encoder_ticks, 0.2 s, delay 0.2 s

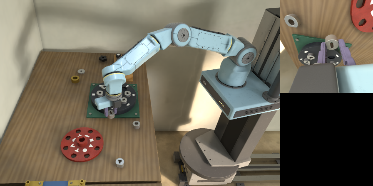R joints 2 66 27 53 -50 79 -101, 740 108 86, 0 0 -100, 98 18 0, 29. Torso joints 580. Camera 926 880 880, -28 -71 -65, -95 31 7
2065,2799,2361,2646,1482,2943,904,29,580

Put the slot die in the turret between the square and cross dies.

2175,2804,2379,2642,1461,2951,602,0,580
